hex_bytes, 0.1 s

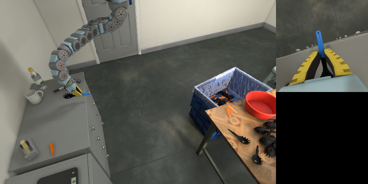R -510 853 814, 27 96 8, 26 1 -97, 11. Base. Camera 1741, -5 72 69, 100 7 0

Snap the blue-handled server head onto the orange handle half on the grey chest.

7B980A8A1800800800F1D800800800
